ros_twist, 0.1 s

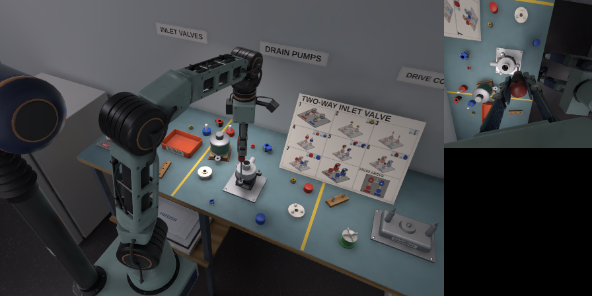R 418 -103 243, 0 0 -100, -93 -37 0, 31. Base. Camera -224 -368 868, 65 35 -68, 45 -89 -2

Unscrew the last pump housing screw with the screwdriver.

twist: {linear: {x: 0.004, y: -0.004, z: 0.000}, angular: {x: -0.04, y: 0.04, z: 1.77}}
gripper: {position: 0.000}
cmd_vel: {linear: {x: 0.000, y: 0.000}, angular: {z: 0.00}}
